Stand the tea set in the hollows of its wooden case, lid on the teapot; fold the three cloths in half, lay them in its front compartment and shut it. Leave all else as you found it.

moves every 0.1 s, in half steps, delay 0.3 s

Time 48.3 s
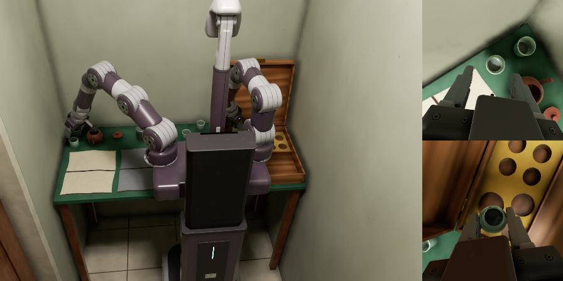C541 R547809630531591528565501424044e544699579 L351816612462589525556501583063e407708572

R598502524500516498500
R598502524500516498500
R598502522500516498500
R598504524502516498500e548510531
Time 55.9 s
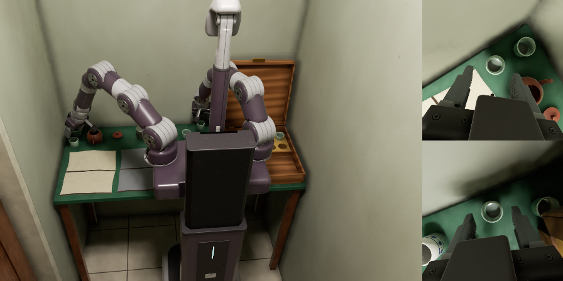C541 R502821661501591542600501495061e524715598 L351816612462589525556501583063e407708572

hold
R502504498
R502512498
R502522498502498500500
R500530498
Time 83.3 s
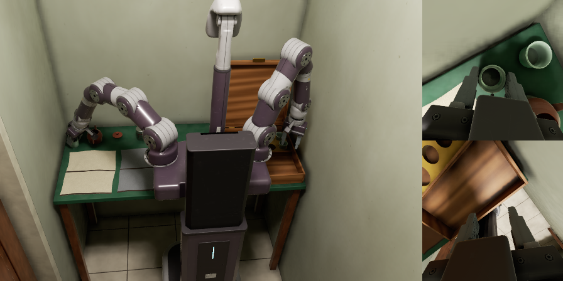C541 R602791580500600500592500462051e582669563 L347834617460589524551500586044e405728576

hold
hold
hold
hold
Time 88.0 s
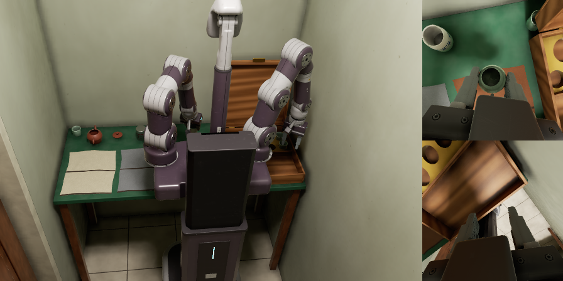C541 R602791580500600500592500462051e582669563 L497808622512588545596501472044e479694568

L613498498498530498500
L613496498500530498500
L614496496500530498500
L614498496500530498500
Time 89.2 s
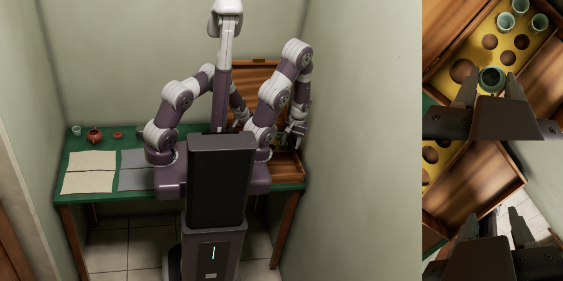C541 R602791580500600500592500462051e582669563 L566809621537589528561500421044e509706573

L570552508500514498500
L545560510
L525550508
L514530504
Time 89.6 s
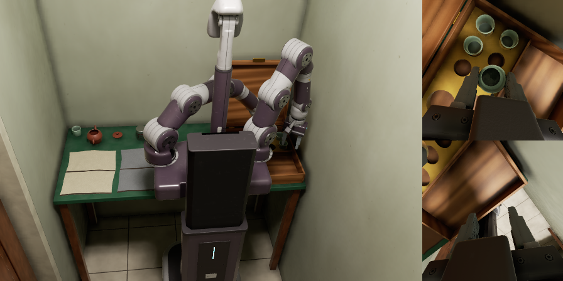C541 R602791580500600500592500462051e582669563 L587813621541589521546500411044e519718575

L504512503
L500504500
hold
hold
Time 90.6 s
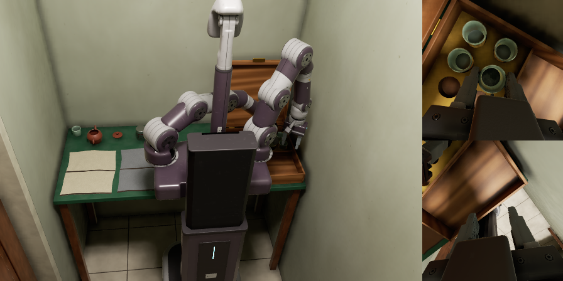C541 R602791580499600500592500462051e582669563 L594823623542588520544499410044e524732577

hold
L498498498
L498500498
L499504496
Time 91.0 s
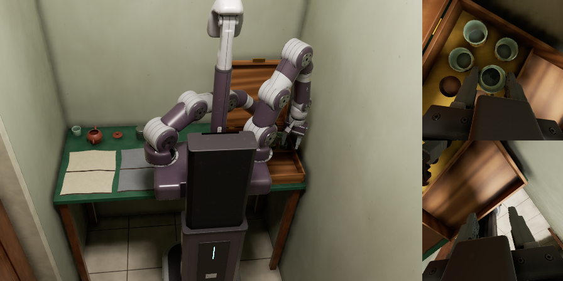C541 R602791580499600500592500462051e582669563 L594823623542588520544499410044e523732577

L501508496
L501508496
L501508496
L500506498
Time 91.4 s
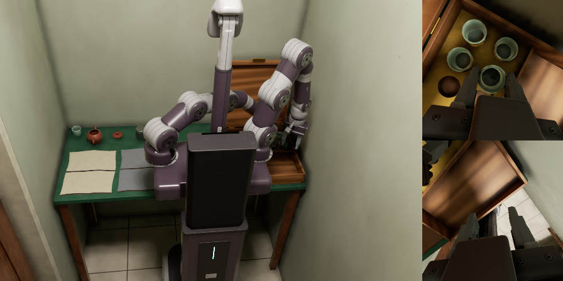C541 R602791580499600500592500462051e582669563 L594824623542588520544499410044e524732577

L498508498
L498508500
L498508500
L498508498
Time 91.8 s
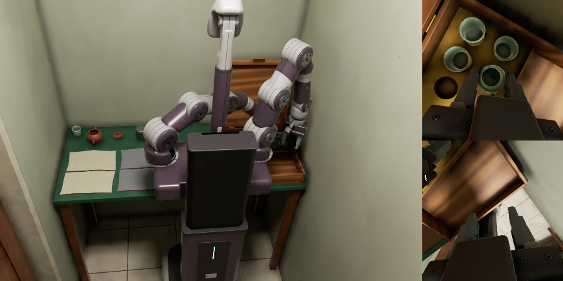C541 R602791580499600500592500462051e582669563 L594826622542588520544500410044e524734577

L498508498
L498508498
L498508500
L498508498
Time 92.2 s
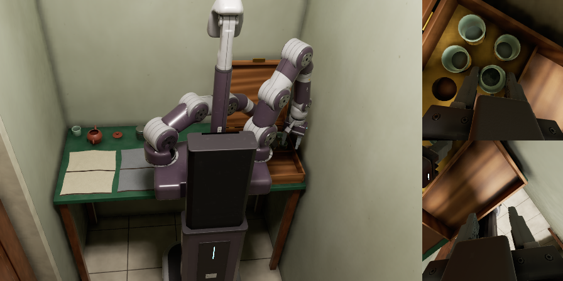C541 R602791580499600500592500462051e582669563 L594829622542588520544500410044e524736577

L498506498
L498508498
L498506500
L498498498
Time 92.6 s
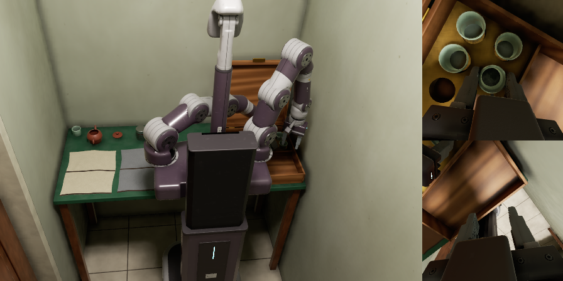C541 R602791580499600500592500462051e582669563 L594831622542588520544500410044e524738577

hold
hold
hold
hold
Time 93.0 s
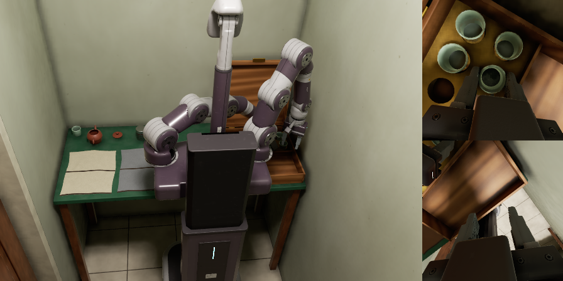C541 R602791580499600500592500462051e582669563 L594831622542588520544499410044e525739577

hold
L496498499500500500507
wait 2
L498492498
L498482498
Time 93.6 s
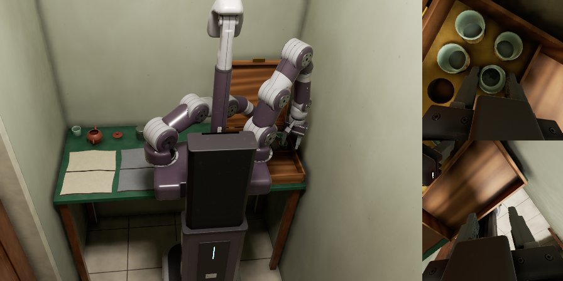C541 R602791580499600500592500462051e582669563 L594831622542588520544499410045e525739577

L498464498
L498446498
L484438498
L464436499500502498500
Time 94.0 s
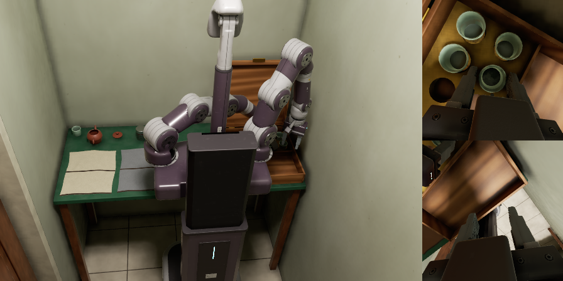C541 R602791580499600500592500462051e582669563 L594830622542588520544499410051e524737577

L441452500
L423474499502502498500
L413492500503502496500
L411496502503502496500
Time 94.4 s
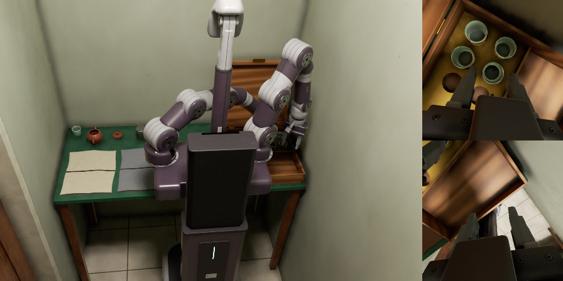C541 R602791580499600500592501462051e582669563 L591818622543588520543499410051e521726577

L411496502
L411496500502502498500
L411498500503502496500
L411498500503502496500
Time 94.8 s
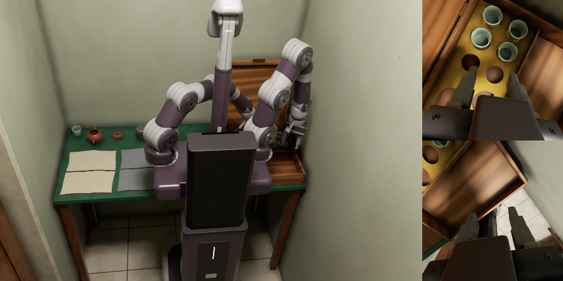C541 R602791580499600500592501462051e582669563 L575815623546586521542499409051e510718576

L411496500
L413496500500502498500
L413498500501502496500e447494487
L411498500503502496500e452488493
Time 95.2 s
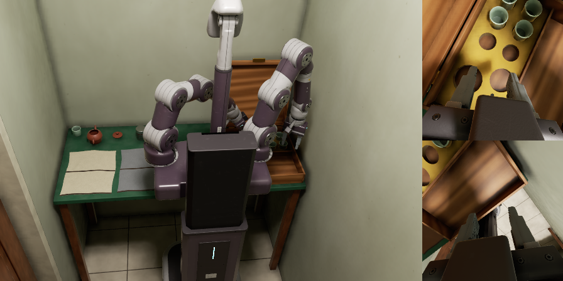C541 R602791580499600500592501462051e582669563 L557814624549585522541500409051e497717572

Re500500500 L413498504503502496500e456484500
L414500508503502496500e459488506
Re498500500 L418506521503504494500e462496523
L426508536503508492500e464508537
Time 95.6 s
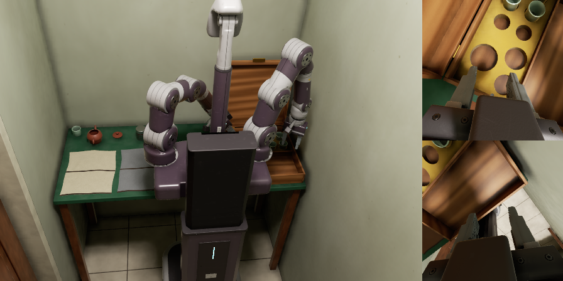C541 R602791580499600500592501462051e582669564 L539813624552583522540500408051e485715569

L440516550503512490500e468524554
L457520565504514488500e471536567
Re498502498 L468522570504516486500e472554567
Re502500500 L476524573506516487500e475566561
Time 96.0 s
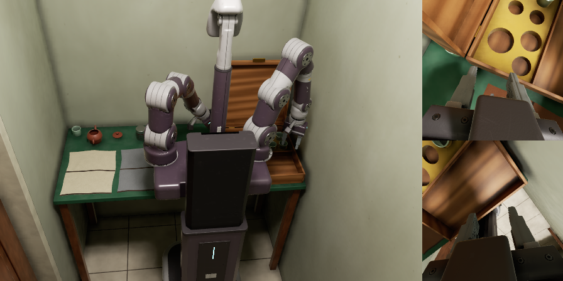C541 R602791580499600500592501462051e582669563 L523814629556580522536500407051e477715573

L486530571506514485500
L497542564504514482500
L510550546504514482500
L520552527504512484500
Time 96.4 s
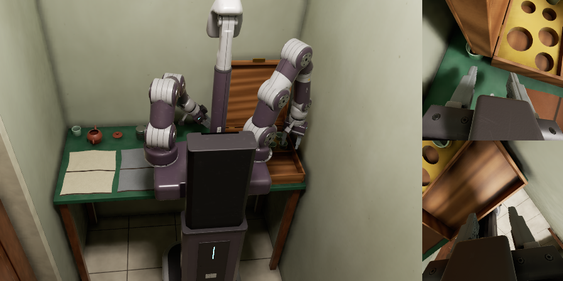C541 R602791580499600500592501462051e582670563 L516818643566573517525499403051e471725587

L522540515504506488500
L515526508503502492500e504536515
L508512503
L504504499500500498500
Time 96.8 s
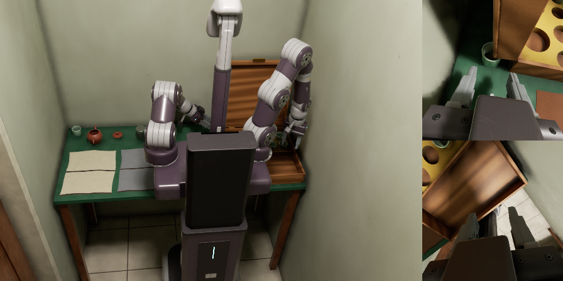C541 R602791580500600500592500462051e582669563 L518828654576565510514499401051e469744597

hold
hold
hold
L500498500
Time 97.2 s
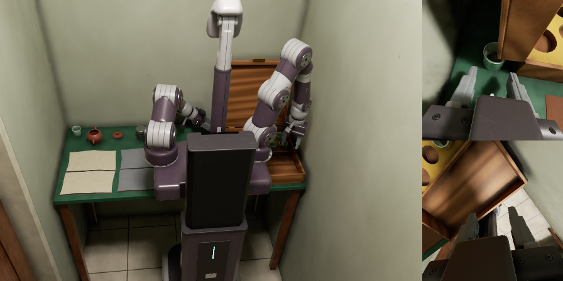C541 R602791580499600500592500462051e582670563 L520832655578562510513499401051e469749599

L504502501
L508504501
L510506499
L508506499
L508504501
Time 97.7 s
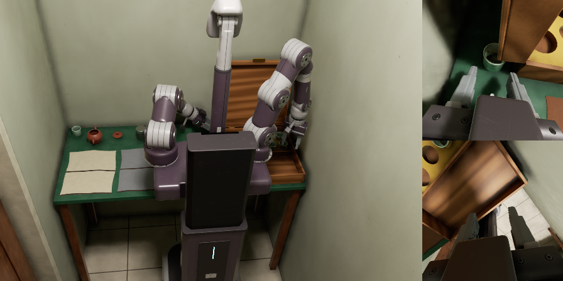C541 R602791580499600500592500462051e582670563 L521833655578562510513499401051e470750599

L508502501
L508504499
L508504499
L510504501
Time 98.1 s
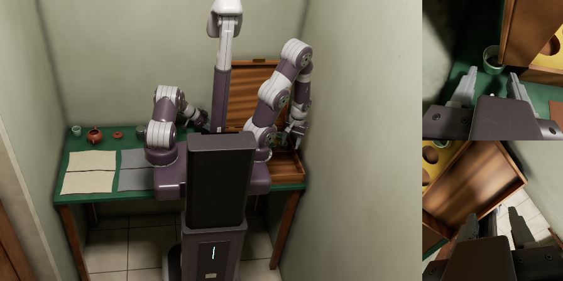C541 R602791580499600500592500462051e582670563 L523834656578562510513499401051e471752599

L510502501
L510502499
L508500499
L508500499
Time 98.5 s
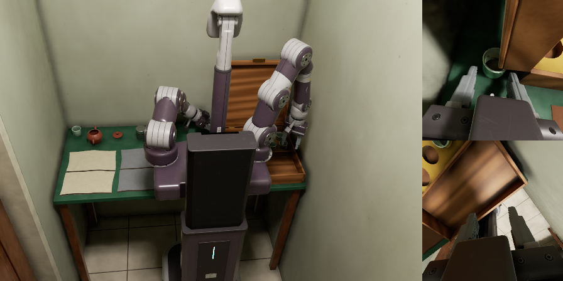C541 R602791580499600500592500462051e582670563 L525835656578562510513499401051e472753599

L510500501
L510500501
L510500499
L510500499
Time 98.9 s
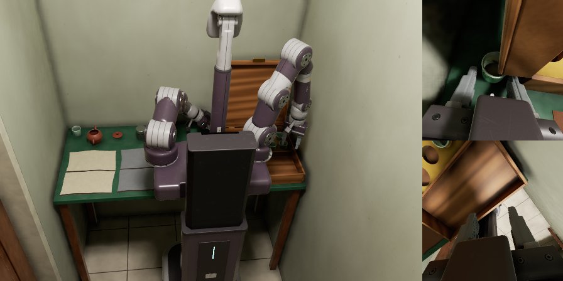C541 R602791580499600500592500462051e582670563 L527836656578562510513499401051e473754599

L510498499
L506498499
L502498498
hold
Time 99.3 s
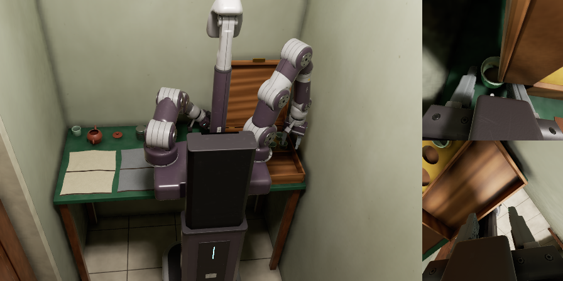C541 R602791580499600500592500462051e582670563 L530836657578562510513499401051e475755599

hold
L498498498502500500497
hold
L498498498500500500497
hold
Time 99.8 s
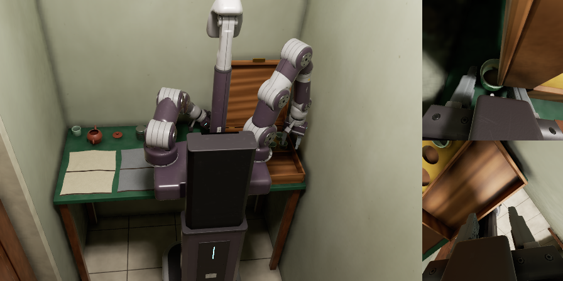C541 R602791580499600500592500462051e582670563 L531836657578562510513499401051e475756599

L498498500500500500497
hold
L498498498500500500497
hold
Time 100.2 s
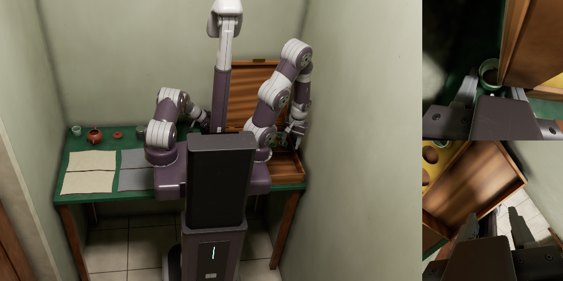C541 R602791580499600500592500462051e582670563 L531836657578562510513499401045e475755599

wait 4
L498496498
L494494497
L486494496500500498500
L478494495
L473496494
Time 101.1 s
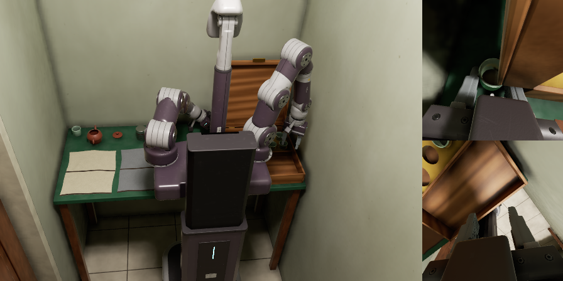C541 R602791580499600500592500462051e582670563 L531836657578562510513499401043e475755599

L471498494
L469498492
L469498490
L472498484
